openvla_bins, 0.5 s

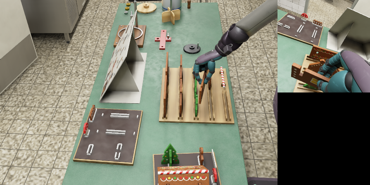R 261 -48 1378, -1 90 44, -95 -15 28, 3, tips 14 37 124, 24 55 125, 6 56 125, -10 43 55, -22 41 50. Base. Camera 1058, -6 -76 -64

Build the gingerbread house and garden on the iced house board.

76 162 109 131 171 161 1 128 128 128 128 128 128 128 128 128 128 128 128 128 128 128 128 128 128
